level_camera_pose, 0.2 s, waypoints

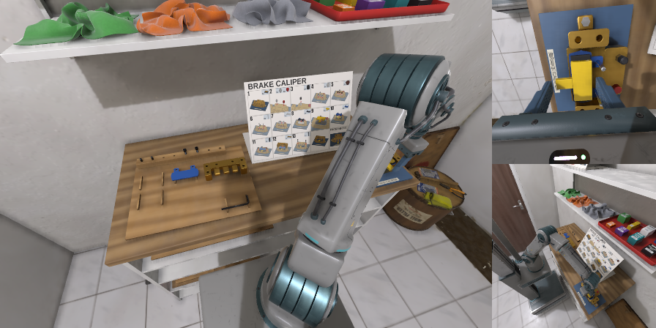R 498 526 484, 0 100 0, -27 0 96, 69. Base. Head -15 49. Camera 610, 0 75 66, 100 0 0
R625631371500600500473500596069 B500500500 E500500

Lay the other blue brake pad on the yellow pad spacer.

R619625371500600499473500596052 E501500
